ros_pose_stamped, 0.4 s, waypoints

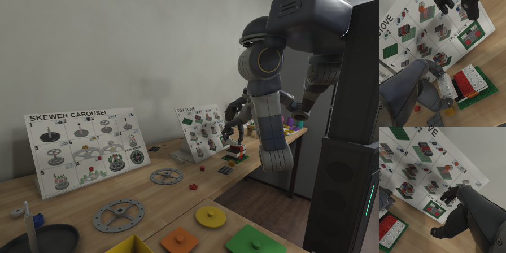R 456 -97 196, 0 0 -100, 94 35 1, 71, tips 15 4 125, 24 89 125, 6 89 125, -10 40 66, -21 39 60. L 353 6 108, 0 0 -100, -97 -23 0, 57, tips 14 -11 124, 24 -84 125, 6 -84 125, -10 -43 56, -22 -42 51. Base. Camera -285 678 373, 83 -52 -21, -53 -85 2
right_pose: {position: {x: 0.4565, y: -0.0973, z: 0.1965}, orientation: {x: 0.572, y: 0.820, z: 0.003, w: 0.001}}
right_gripper: {position: 0.0705}
right_thumb: {thumb_x: 0.0153, thumb_y: 0.0038, thumb_z: 0.1246}
right_index: {index_x: 0.0240, index_y: 0.0895, index_z: 0.1252}
right_middle: {middle_x: 0.0058, middle_y: 0.0893, middle_z: 0.1252}
right_ring: {ring_x: -0.0096, ring_y: 0.0399, ring_z: 0.0664}
right_little: {little_x: -0.0210, little_y: 0.0387, little_z: 0.0598}
left_pose: {position: {x: 0.3531, y: 0.0057, z: 0.1079}, orientation: {x: 0.783, y: -0.622, z: -0.002, w: 0.001}}
left_gripper: {position: 0.0574}
left_thumb: {thumb_x: 0.0139, thumb_y: -0.0112, thumb_z: 0.1241}
left_index: {index_x: 0.0237, index_y: -0.0836, index_z: 0.1251}
left_middle: {middle_x: 0.0061, middle_y: -0.0837, middle_z: 0.1250}
left_ring: {ring_x: -0.0103, ring_y: -0.0426, ring_z: 0.0556}
left_little: {little_x: -0.0219, little_y: -0.0418, little_z: 0.0512}
base: {forward: 0.0000, left: 0.0000, turn_left: 0.000}

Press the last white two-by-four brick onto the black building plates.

right_pose: {position: {x: 0.4568, y: -0.0963, z: 0.1961}, orientation: {x: 0.572, y: 0.820, z: 0.002, w: 0.001}}
right_gripper: {position: 0.0702}
right_thumb: {thumb_x: 0.0155, thumb_y: 0.0041, thumb_z: 0.1246}
right_index: {index_x: 0.0240, index_y: 0.0893, index_z: 0.1252}
right_middle: {middle_x: 0.0058, middle_y: 0.0891, middle_z: 0.1252}
right_ring: {ring_x: -0.0097, ring_y: 0.0399, ring_z: 0.0656}
right_little: {little_x: -0.0208, little_y: 0.0387, little_z: 0.0599}
left_pose: {position: {x: 0.3530, y: -0.0005, z: 0.1024}, orientation: {x: 0.783, y: -0.622, z: 0.001, w: 0.002}}
left_gripper: {position: 0.0425}
left_thumb: {thumb_x: 0.0166, thumb_y: -0.0452, thumb_z: 0.1163}
left_index: {index_x: 0.0226, index_y: -0.0674, index_z: 0.1234}
left_middle: {middle_x: 0.0055, middle_y: -0.0657, middle_z: 0.1211}
left_ring: {ring_x: -0.0106, ring_y: -0.0422, ring_z: 0.0560}
left_little: {little_x: -0.0215, little_y: -0.0418, little_z: 0.0513}
base: {forward: 0.0001, left: 0.0000, turn_left: 0.000}
